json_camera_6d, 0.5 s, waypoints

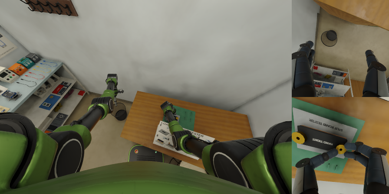R 247 196 1055, 0 51 86, -100 1 -1, 13, tips 0 -14 127, 12 17 131, -12 15 131. L -287 13 994, 0 52 86, -3 85 -52, 126, tips 0 75 145, 12 -74 147, -12 -74 147. Base. Camera 1049, 0 -52 -86
{"right": {"position": [0.247, 0.196, 1.055], "rotation": [0.014, 0.858, -0.513, -1.000, 0.011, -0.009], "gripper": 0.013, "thumb": [0.000, -0.014, 0.127], "index": [0.012, 0.017, 0.131], "middle": [-0.012, 0.015, 0.131]}, "left": {"position": [-0.287, 0.013, 0.994], "rotation": [1.000, 0.027, -0.016, -0.031, 0.855, -0.518], "gripper": 0.126, "thumb": [0.000, 0.075, 0.145], "index": [0.012, -0.074, 0.147], "middle": [-0.012, -0.074, 0.147]}, "base": [0.000, 0.000, 0.000]}

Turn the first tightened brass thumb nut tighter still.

{"right": {"position": [0.247, 0.199, 1.056], "rotation": [-0.818, 0.493, -0.296, -0.576, -0.701, 0.422], "gripper": 0.001, "thumb": [0.000, -0.004, 0.122], "index": [0.012, 0.005, 0.124], "middle": [-0.012, 0.004, 0.124]}, "left": {"position": [-0.287, 0.013, 0.994], "rotation": [1.000, 0.027, -0.016, -0.032, 0.855, -0.517], "gripper": 0.126, "thumb": [0.000, 0.075, 0.145], "index": [0.012, -0.074, 0.147], "middle": [-0.012, -0.074, 0.147]}, "base": [0.000, 0.000, -0.001]}
